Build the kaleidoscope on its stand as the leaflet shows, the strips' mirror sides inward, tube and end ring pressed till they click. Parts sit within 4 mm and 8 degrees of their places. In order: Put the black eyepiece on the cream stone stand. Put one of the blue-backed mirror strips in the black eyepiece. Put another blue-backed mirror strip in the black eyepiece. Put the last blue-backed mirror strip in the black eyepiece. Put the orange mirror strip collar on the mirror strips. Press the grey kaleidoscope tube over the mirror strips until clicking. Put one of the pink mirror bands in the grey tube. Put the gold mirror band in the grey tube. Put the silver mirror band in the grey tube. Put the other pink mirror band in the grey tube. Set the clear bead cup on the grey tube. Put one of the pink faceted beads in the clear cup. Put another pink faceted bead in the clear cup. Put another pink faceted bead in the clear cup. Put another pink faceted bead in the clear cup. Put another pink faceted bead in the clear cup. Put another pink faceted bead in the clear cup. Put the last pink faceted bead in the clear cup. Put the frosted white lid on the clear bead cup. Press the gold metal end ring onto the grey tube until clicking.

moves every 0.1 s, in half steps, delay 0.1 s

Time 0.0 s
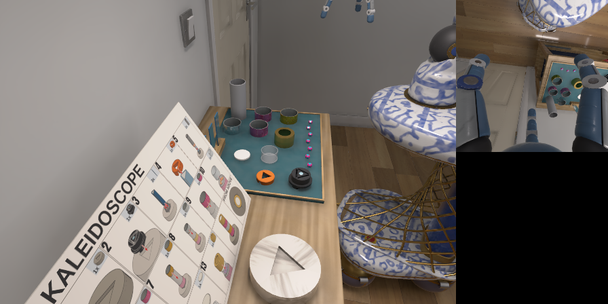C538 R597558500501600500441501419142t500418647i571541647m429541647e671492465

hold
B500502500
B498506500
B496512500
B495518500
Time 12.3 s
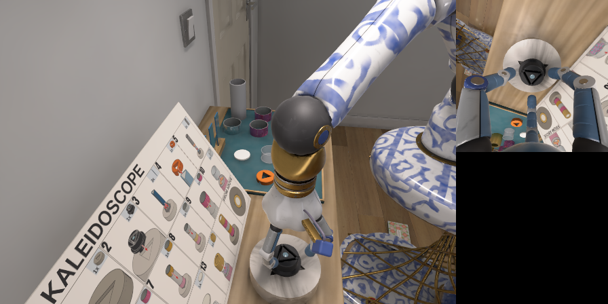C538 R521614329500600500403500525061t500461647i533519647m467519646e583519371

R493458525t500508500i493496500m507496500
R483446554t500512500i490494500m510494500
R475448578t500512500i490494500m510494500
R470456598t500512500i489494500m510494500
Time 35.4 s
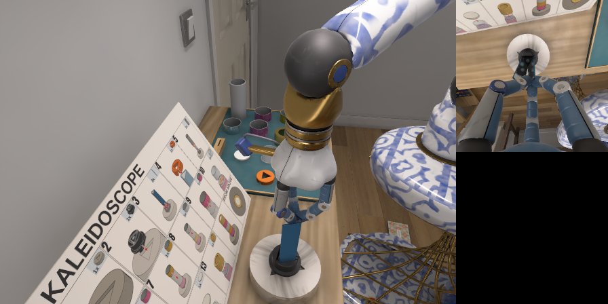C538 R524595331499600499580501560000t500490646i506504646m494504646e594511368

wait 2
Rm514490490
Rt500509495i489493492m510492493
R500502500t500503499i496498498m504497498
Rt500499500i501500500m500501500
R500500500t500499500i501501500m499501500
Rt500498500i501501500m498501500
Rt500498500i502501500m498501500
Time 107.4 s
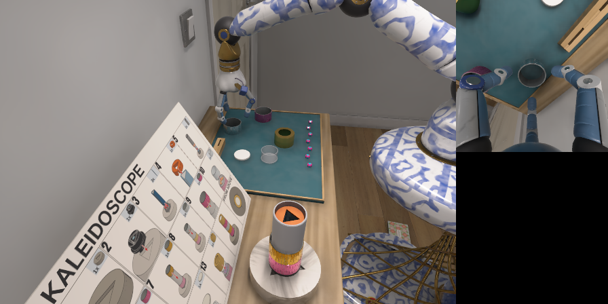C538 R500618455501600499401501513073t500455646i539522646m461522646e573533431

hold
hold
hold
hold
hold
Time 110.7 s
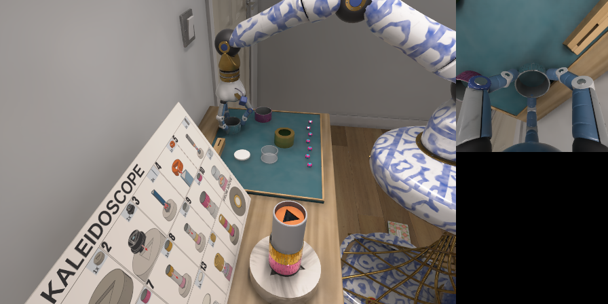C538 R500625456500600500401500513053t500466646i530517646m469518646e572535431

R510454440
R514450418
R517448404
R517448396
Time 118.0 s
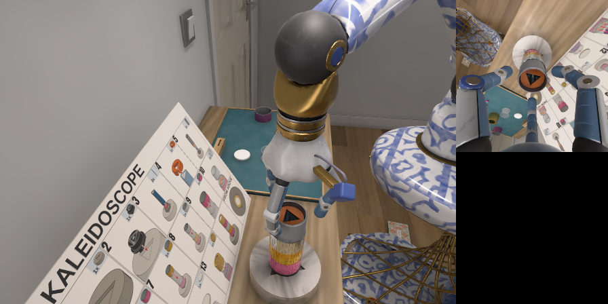C538 R521587330500600500401500513074t500455646i539523647m461523646e587513377

R504492609
R505512612
R503524611
R503528611
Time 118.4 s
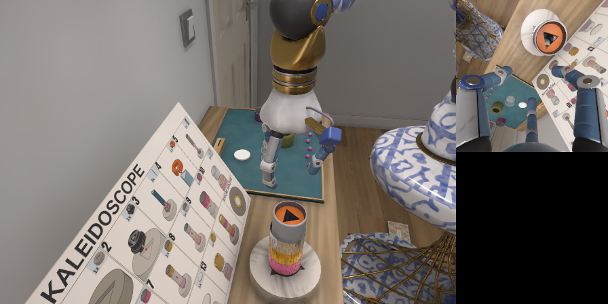C538 R522584350500600499401500513074t500455646i539523647m461523646e593506387

R505530612
R505532612
R506532610
R504530609
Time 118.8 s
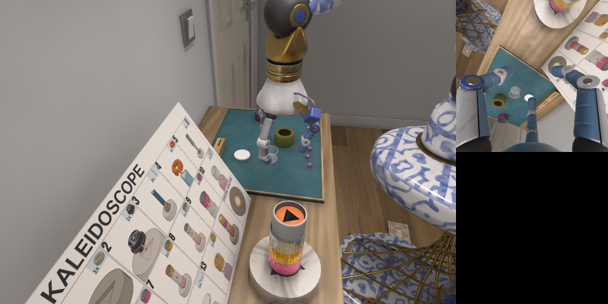C538 R523590373500600499401500512074t500455646i539523647m461523646e597502395

R504530609
R503530611
R505532612
R506532610502500501500
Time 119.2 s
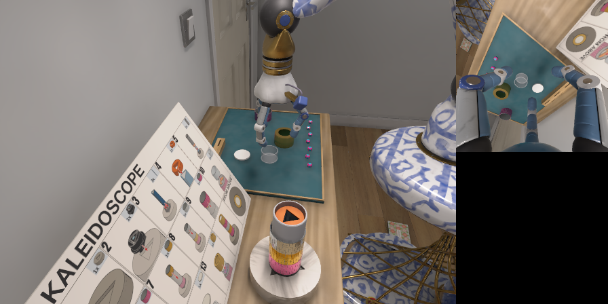C538 R524597396500600499401500512074t500455646i539523647m461523646e598502403

R504530609
R503530611
R505530612
R506530610
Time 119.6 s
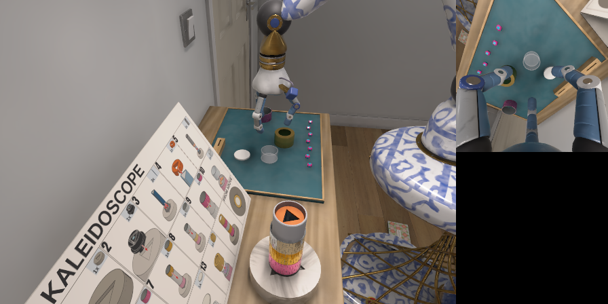C538 R525603420500600499401500512074t500455646i539523647m461523646e597504411

R504530609
R504532609
R506532610
R506530610
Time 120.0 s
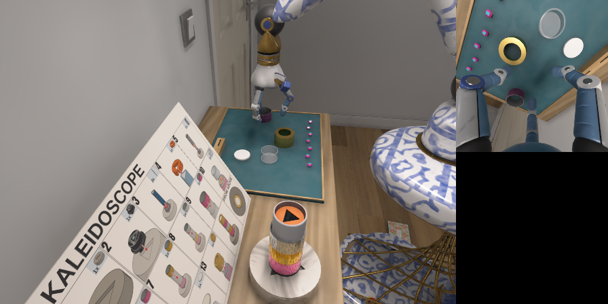C538 R526610443500600499401500512074t500455646i539523647m461523646e593508420

R505530608
R506528599
R504524580
R503516558
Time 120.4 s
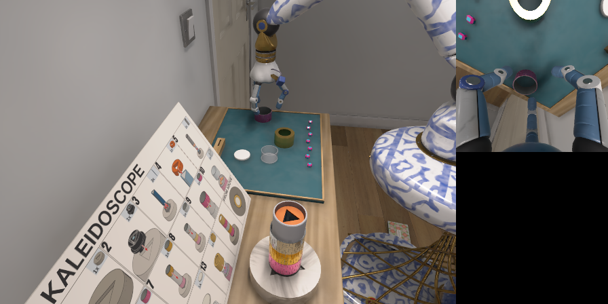C538 R527616465500600499401501512074t500455646i539523647m461523646e590515431

R501508532
R500502511
hold
hold
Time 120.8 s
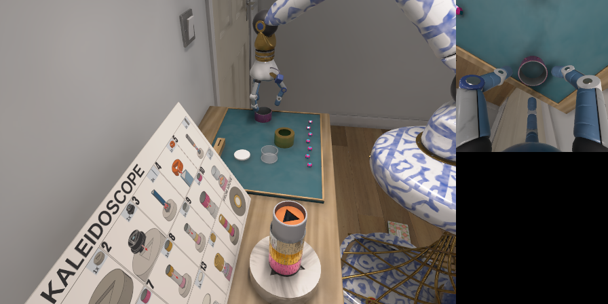C538 R527619473500600499401500512074t500455646i539523647m461523646e589518436

hold
hold
hold
R499518497
R499534496
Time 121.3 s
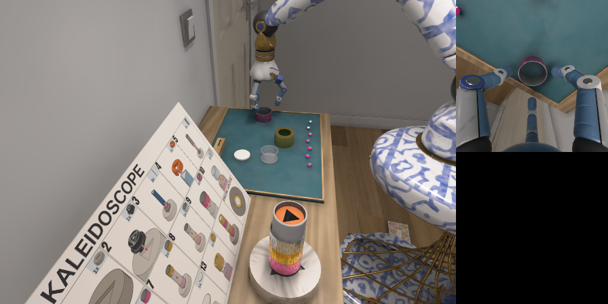C538 R527619473500600500401500513074t500455646i539523647m461523646e589518435

R499538497
R500530500
R500518500
R500506500
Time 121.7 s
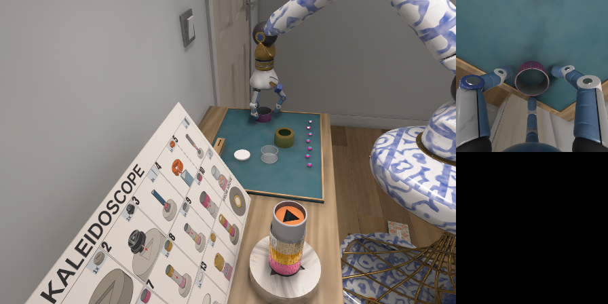C538 R527626472500600499401500512074t500455646i539523647m461523646e587521437

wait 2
Rt500502500i498498500m502499500
Rt500505500i496497500m504497500
hold
Rt500505500i496498500m504497500
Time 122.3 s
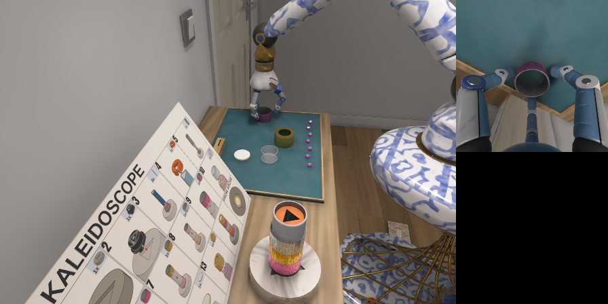C538 R527627472500600500401500512068t500458646i536521647m463521646e587521437

Rt500504500i495498500m504498500
Rt500504500i495498500m504498500
Rt500504500i496497500m504498500
Rt500504500i496497500m504498500
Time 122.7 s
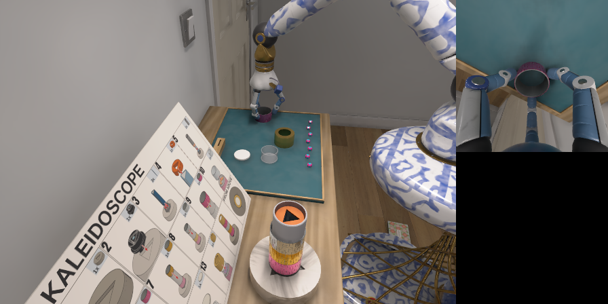C538 R527627472500600500401500512058t500463646i532519647m468519646e587521437

Rt500500501i499499500m501500500
Rt500504499i493496498m506497499
Rt500509497i488493495m512493496
Rt500513496i484490494m516491495
hold
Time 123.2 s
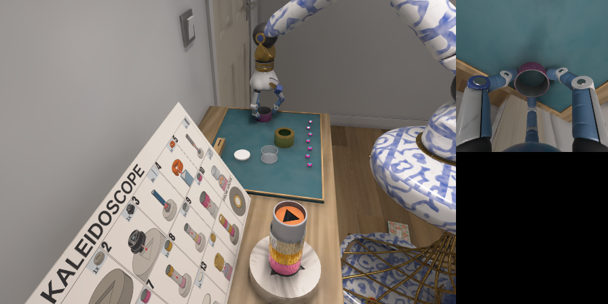C538 R527627472500600500401500512054t500465646i530518646m469517646e587521437

Ri485491495
Rm514492495
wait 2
R499486496
R500472489
R499462468
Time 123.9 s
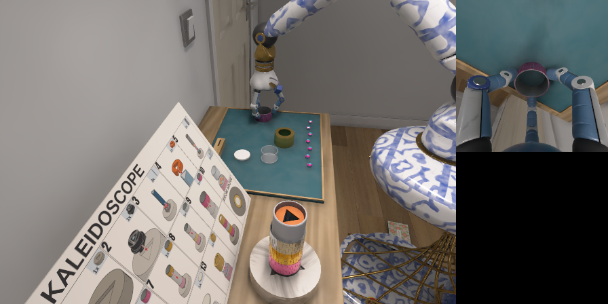C538 R527626472500600500401500512054t500465646i530518646m470517646e587521436

R498460444
R496456420
R495454405
R495456399
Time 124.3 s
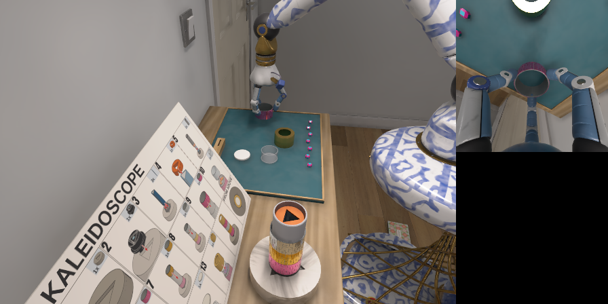C538 R527617462500600500401500512054t500465646i530517646m470517646e590514430

R495458399
R495460399
R493460398
R493460398
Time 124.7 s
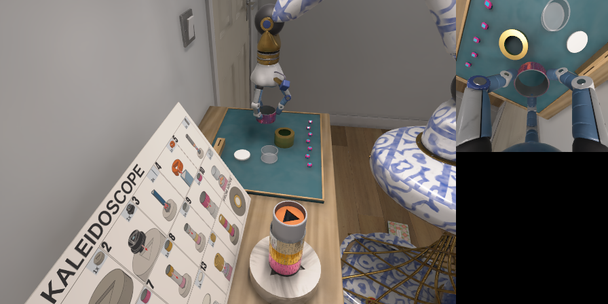C538 R525608441500600500401499512054t500465646i530517646m470517646e594507419

R494460396
R496460397
R495460399
R495460399
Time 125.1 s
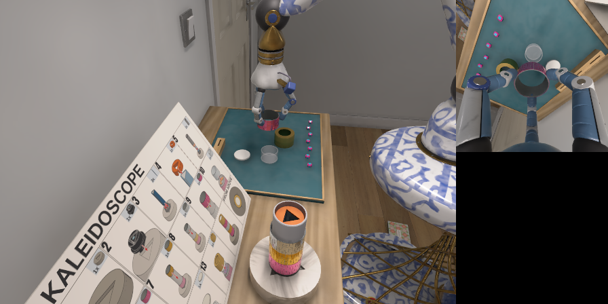C538 R524600419500600500401500512054t500465646i530517646m470517646e598503410

R495460399
R495460399
R494460396
R494460396
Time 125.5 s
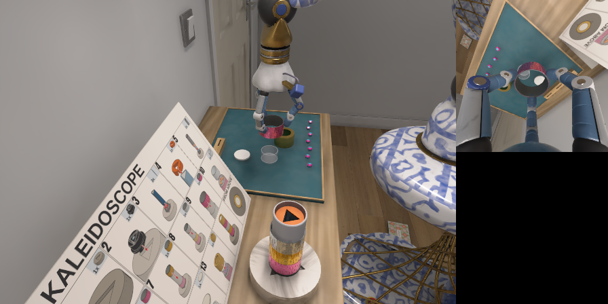C538 R523592398500600501401500513054t500465646i530517646m470517646e600501403

R495462399
R495462399
R496462397i486491495m513491495
R496462397
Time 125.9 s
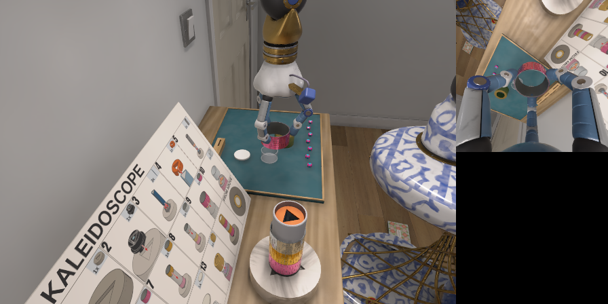C538 R522583376500600501401500513054t500465646i530517646m470517646e598502396

R495462399
R495466399
R494474396
R493490398
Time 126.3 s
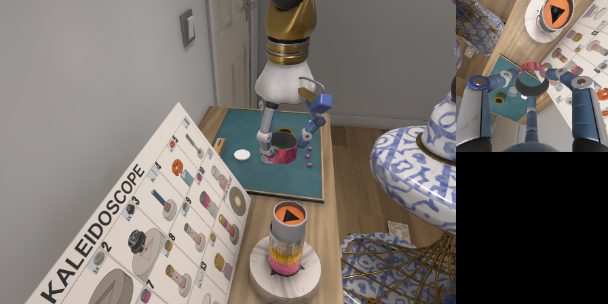C538 R521576357500600501401500513053t500465646i530517646m470517646e594505388

R494508407
R497526435
R500536468
R501526492
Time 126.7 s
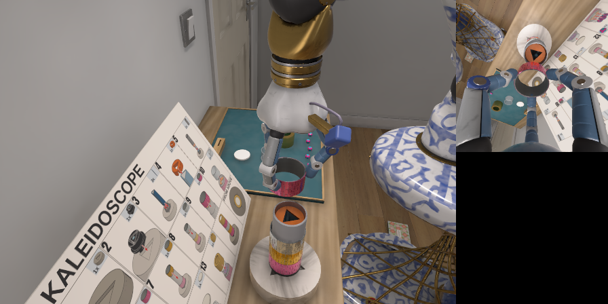C538 R519577336500600501401500513053t500465646i530517646m470517646e588511379

hold
R500500500
hold
hold
hold
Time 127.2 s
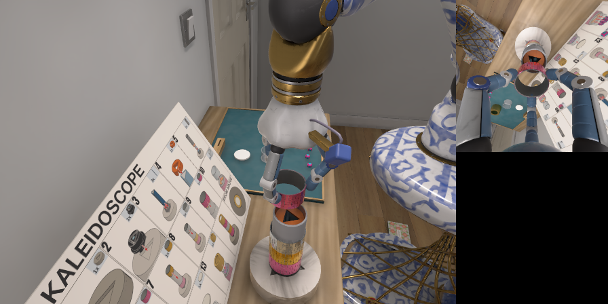C538 R519580335500600500401500513053t500465646i530517646m470517646e588512379

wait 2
R503502484
R507506468
R507512468
R502518482
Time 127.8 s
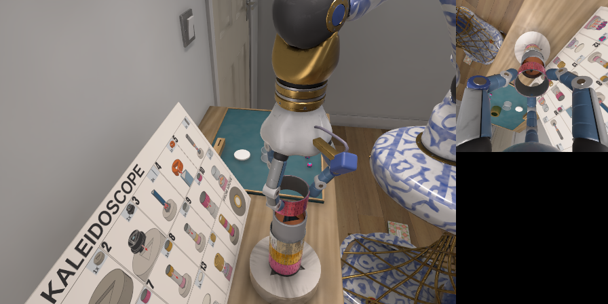C538 R520581330500600500401500513053t500465646i530517646m470517646e587512377

R500520494
R501520498
R503522499
R500526500
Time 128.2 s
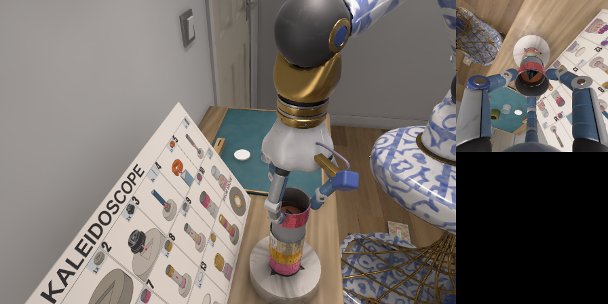C538 R520585329500600500401500513053t500465646i530517646m470517646e586513376

R500534500t500513496i487490496
R500538500
R502532501
R499522502
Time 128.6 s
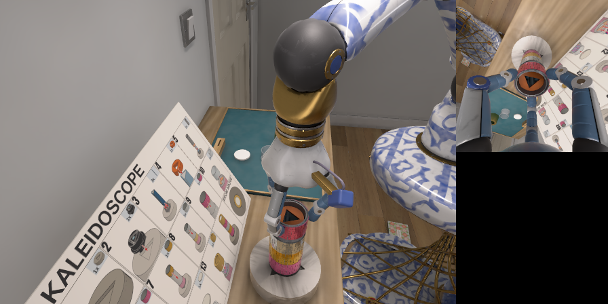C538 R520592329500600500401500513053t500465646i530517646m470517646e586514376

hold
R500502500
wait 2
Rt500509497i489493497m509493497
R500500500t500503499i496498499m503498499
Rt500499500i501500500m499500500
Rt500499500i501501500m499501500
Rt500499500i502501500m499501500
R500498500t500498500i502501500m498501500
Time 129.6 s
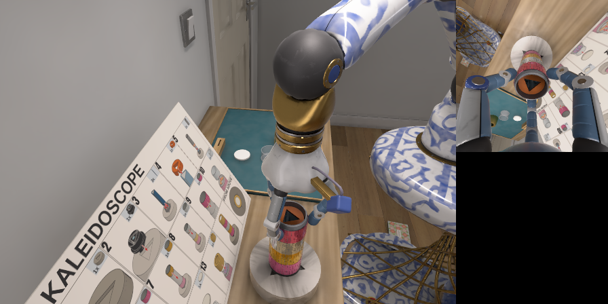C538 R520594329500600500401500513057t500463646i532518646m469518646e585515376

R500484500t500494500i505503500m495503500
R500468500t500492500i506504500m494504500
R502460501t500495500m495503500
R502464501
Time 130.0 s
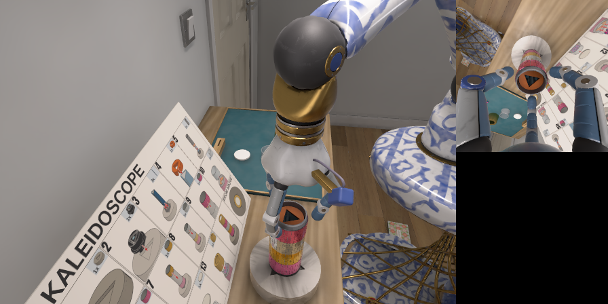C538 R520590329500600500401500513069t500456646i537521647m464521646e586514376

R500478500
hold
hold
R500482513t500502500i498499500m502499500
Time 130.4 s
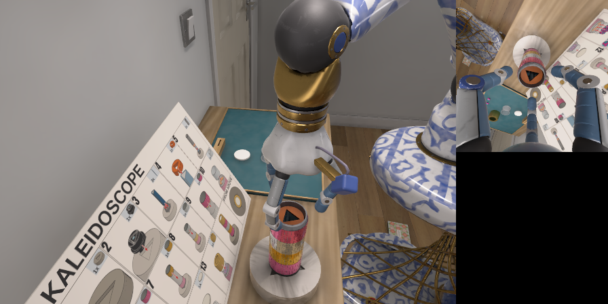C538 R520586329500600500401500513072t500456646i538522646m462522646e586514376

R503470529t500505500i496498500m504498500
R505478559t500501500i499500500m500500501
R504498586t500504500i495497499m505497500
R503516601t500502500i498499500m501499500
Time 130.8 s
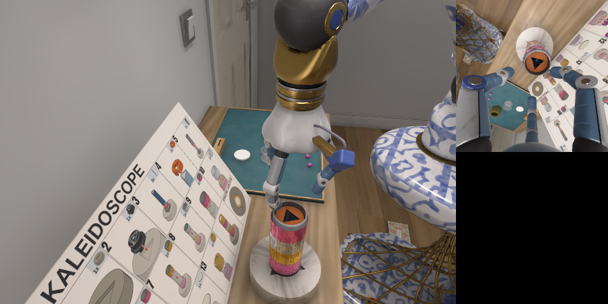C538 R521582337499600500401499513068t500458646i536521647m464521646e589510379

R504528603t500503499i496497499m504497499
R505536601t500508499i490494498m510494498
R507540602t500500501i501500501m500500501
R505542601i503502501m497502501
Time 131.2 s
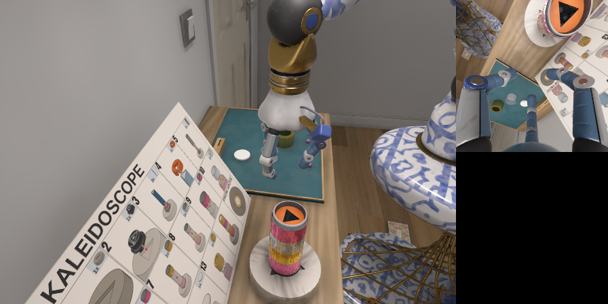C538 R522589359500600500401500512052t500465646i529517645m471517645e594505389

R505542601t500496501
R505540601
R505540601
R505542601
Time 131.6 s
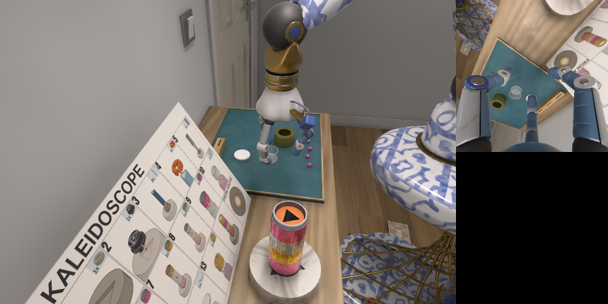C538 R523598380500600500401500512062t500461647i534519646m466519647e596503397

R505542601
R506542599
R506544597
R506548593
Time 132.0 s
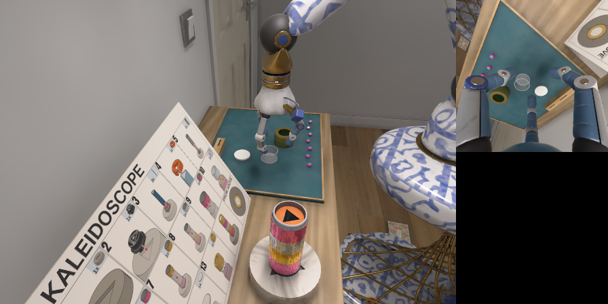C538 R524607401500600500401500512062t500461647i534520646m466519647e596503404

R504548584
R502546562
R501538539
R502522518
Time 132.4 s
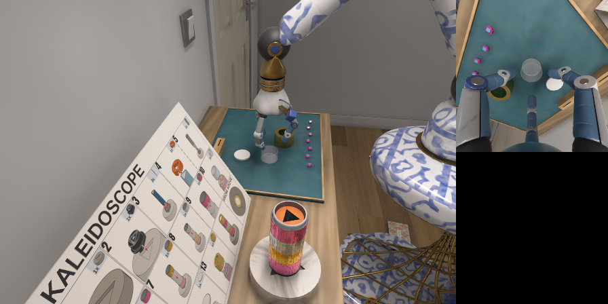C538 R525617416500600499401500512062t500461647i534520646m466519647e592507411

R502506507
hold
hold
hold
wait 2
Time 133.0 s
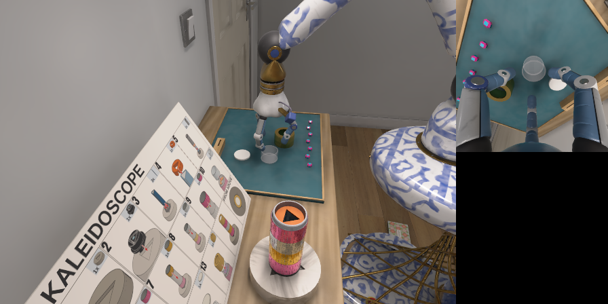C538 R525618418500600500401500512062t500461647i534520646m466519647e591507412

R499512491
R500524483
R498532487
R499530496
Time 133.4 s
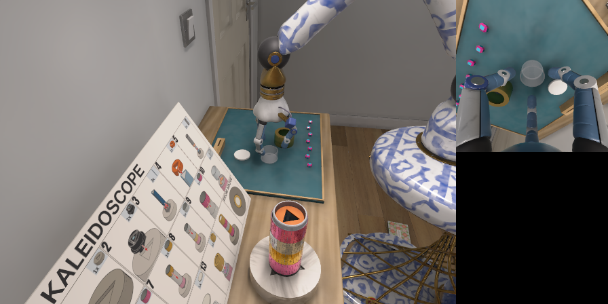C538 R525622416500600500401500512062t500461647i534520646m466519647e590508411

R500528500
R500522500
R500512500
hold
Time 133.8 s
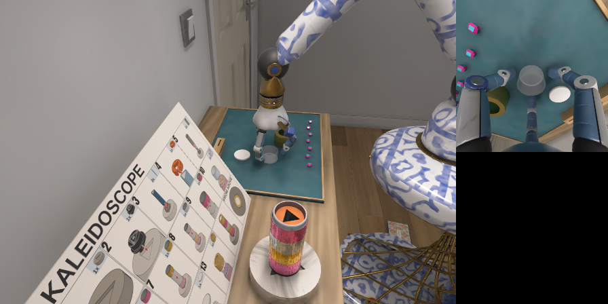C538 R525627416500600500401500512062t500461647i534520646m466519647e587511412

hold
hold
Rt500505500i496498500m504498500
hold
Rt500506500i496498500m504498500
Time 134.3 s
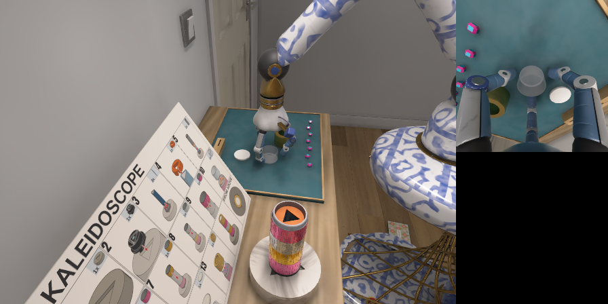C538 R525627416500600500401500512058t500463647i532519646m468519647e586511412

Rt500505500i496498500m504498500
Rt500506500i496498500m504498500
Rt500505500i496498500m504498500
Rt500506500i496497500m504497500
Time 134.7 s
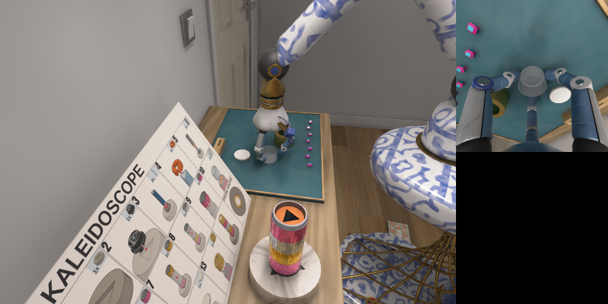C538 R525627416500600500401500512047t500470647i528516646m472516647e586511412

Rt500501500i500499500m501499500
Rt500506498i493496498m507496498
Rt500511496i487492495m513492495
Rt500514494i483490492m517490492
Ri484490493
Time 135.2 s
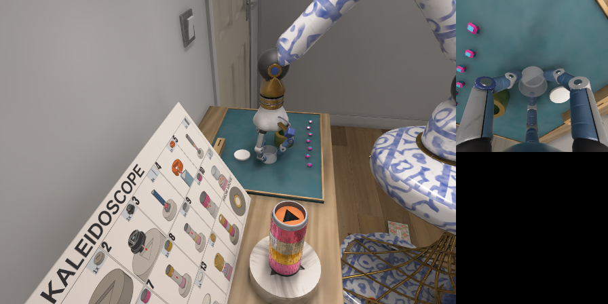C538 R525627416500600500401500512042t500473647i526515646m474515647e586511412

Rm516491493
hold
Ri484491494
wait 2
R501484498
R500466494
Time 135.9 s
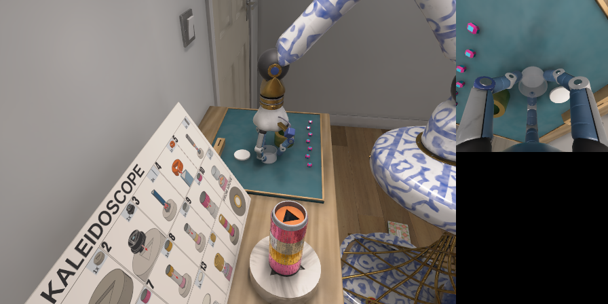C538 R525627416500600500401500512042t500473646i526515646m474515646e586511412

R499446478
R497432461
R495424437
R494424420
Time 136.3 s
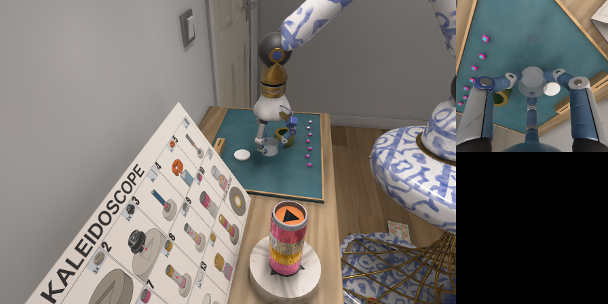C538 R525615410500600500401500512042t500473646i526515646m474515646e591507409

R494430407
R494436403
R494440401
R494442401
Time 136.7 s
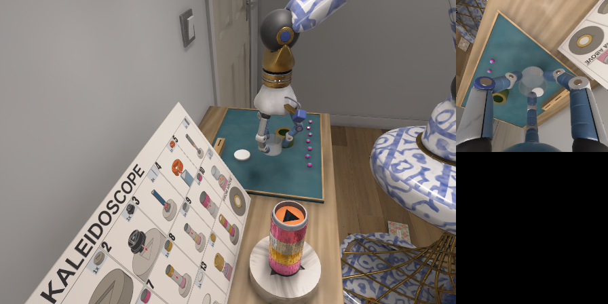C538 R523601390500600500401500512042t500473646i526515646m474515646e596503401

R493442400
R493442400
R493442400
R493442398
